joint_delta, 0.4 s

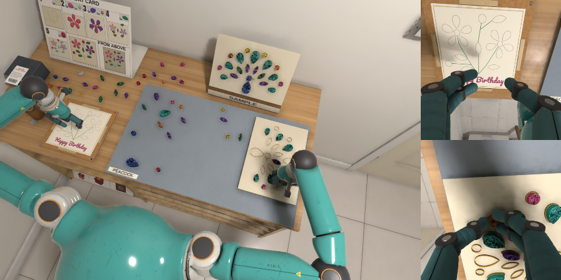R joints 109 115 -69 114 108 -89 -64, 423 -434 843, 0 0 -100, -1 100 0, 6, tips 0 -11 145, 12 10 146, -12 15 147. L joints 146 114 -89 121 -68 103 -51, 393 384 912, 1 0 -100, 0 -100 0, 40, tips 0 29 145, 12 -28 147, -12 -28 147. Torso joints 279. Base. Camera 102 -242 1812, 39 11 -92, 29 -96 1

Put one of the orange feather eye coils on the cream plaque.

R500500500500500500500497t500501500i500499500m500499500 Lt500500500i500500500m500500500 B500500500
